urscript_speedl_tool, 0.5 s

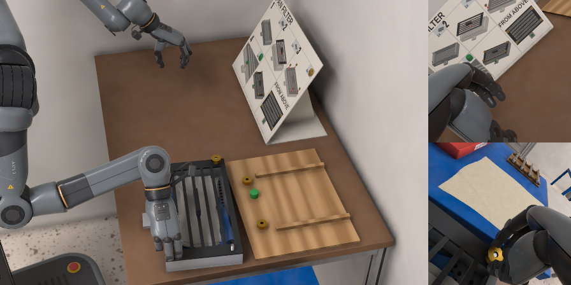R -111 1241 1028, 1 100 1, 18 1 -98, 14, tips 17 33 123, 25 67 125, 6 60 123, -13 42 57. L -138 1152 1681, -2 100 1, -99 -1 -11, 46, tips 17 -16 124, 26 -78 125, 6 -78 125, -15 -78 121. Base. Camera 1307, -1 66 75, 100 1 0

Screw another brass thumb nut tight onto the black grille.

speedl(in_tool([-0.002, 0.002, -0.001, -0.02, 0.00, 0.82]), a=5) # right
rq_move(255) # right
set_thumb([0.003, -0.001, 0.001]) # right
set_index([0.000, 0.000, 0.000]) # right
set_middle([0.000, 0.005, 0.004]) # right
set_ring([0.000, 0.003, -0.003]) # right
speedl(in_tool([0.001, -0.001, 0.000, 0.00, 0.00, 0.00]), a=5) # left
rq_move(133) # left
set_thumb([0.000, 0.000, 0.000]) # left
set_index([0.000, 0.000, 0.000]) # left
set_middle([0.000, 0.000, 0.000]) # left
set_ring([0.000, 0.000, 0.000]) # left
set_base([0.000, 0.000, 0.002])
